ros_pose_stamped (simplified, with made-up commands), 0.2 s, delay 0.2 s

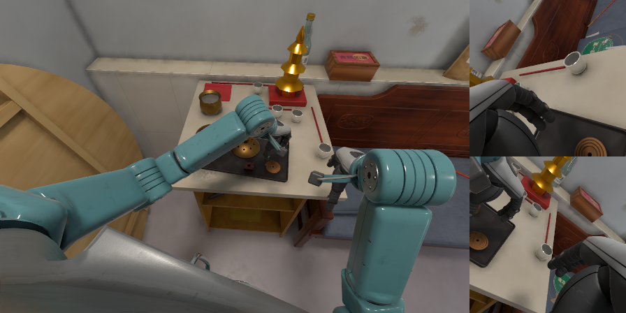R 397 -102 191, 0 0 -100, 100 0 0, 96, tips 15 -12 123, 21 106 124, 4 106 125. L 519 48 108, 0 0 -100, -92 39 0, 59, tips 15 -9 124, 24 -84 125, 6 -84 125. Base. Camera 104 26 588, 57 21 -79, 35 -94 0
right_pose: {position: {x: 0.3972, y: -0.1019, z: 0.1907}, orientation: {x: 0.707, y: 0.707, z: 0.000, w: 0.000}}
right_gripper: {position: 0.0960}
right_thumb: {thumb_x: 0.0150, thumb_y: -0.0120, thumb_z: 0.1231}
right_index: {index_x: 0.0212, index_y: 0.1056, index_z: 0.1243}
right_middle: {middle_x: 0.0040, middle_y: 0.1063, middle_z: 0.1253}
left_pose: {position: {x: 0.5195, y: 0.0480, z: 0.1083}, orientation: {x: -0.554, y: 0.833, z: 0.001, w: 0.001}}
left_gripper: {position: 0.0595}
left_thumb: {thumb_x: 0.0151, thumb_y: -0.0094, thumb_z: 0.1245}
left_index: {index_x: 0.0242, index_y: -0.0835, index_z: 0.1249}
left_middle: {middle_x: 0.0064, middle_y: -0.0841, middle_z: 0.1252}
base: {forward: 0.0000, left: 0.0000, turn_left: 0.000}

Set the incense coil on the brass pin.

right_pose: {position: {x: 0.3972, y: -0.1016, z: 0.1905}, orientation: {x: 0.707, y: 0.707, z: 0.000, w: 0.000}}
left_pose: {position: {x: 0.5189, y: 0.0387, z: 0.0944}, orientation: {x: -0.538, y: 0.843, z: 0.001, w: 0.001}}
left_gripper: {position: 0.0597}
left_thumb: {thumb_x: 0.0151, thumb_y: -0.0089, thumb_z: 0.1245}
left_index: {index_x: 0.0242, index_y: -0.0837, index_z: 0.1249}
left_middle: {middle_x: 0.0064, middle_y: -0.0843, middle_z: 0.1252}
base: {forward: -0.0002, left: 0.0000, turn_left: 0.000}
